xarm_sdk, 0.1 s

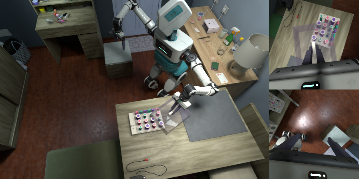R 381 -355 252, 0 0 -100, 0 -100 0, 128. L 479 467 238, 37 -2 -93, -3 -100 0, 16. Base. Camera 985 658 1375, -31 -40 -86, -78 62 -1
right.set_servo_cartesian([381.4, -354.9, 251.6, 179.9, 0.0, -0.1])
right.set_gripper_position(850)
left.set_servo_cartesian([479.1, 466.9, 238.2, 179.8, -21.5, -1.8])
left.set_gripper_position(104)
base.move(0.0, 0.0, 0.0)

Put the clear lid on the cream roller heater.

right.set_servo_cartesian([381.2, -355.1, 251.5, 180.0, 0.0, -0.1])
left.set_servo_cartesian([515.6, 438.7, 238.2, 180.3, -22.0, -10.0])
left.set_gripper_position(53)
base.move(0.2, 0.0, 0.0)
